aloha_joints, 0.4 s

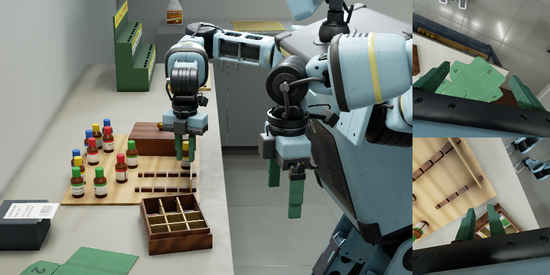R joints 115 41 -99 120 91 -83 17, 406 -154 130, 0 1 -100, -87 49 0, 23. L joints 30 126 -3 127 124 -76 29, 313 399 283, 0 0 -100, 0 100 0, 110. Torso joints 463. Base. Camera 617 1297 761, -17 -92 -37, -98 18 0
[0.531, 2.200, -0.059, 2.225, 2.168, -1.331, 0.499, 1.00, 2.009, 0.715, -1.730, 2.087, 1.590, -1.447, 0.301, 0.21, 0.463, 0.000, 0.000, 0.000]

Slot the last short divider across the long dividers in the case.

[0.539, 2.202, -0.059, 2.225, 2.171, -1.334, 0.499, 1.00, 2.033, 0.888, -1.760, 2.189, 1.579, -1.451, -0.049, 0.21, 0.462, 0.000, 0.000, 0.000]
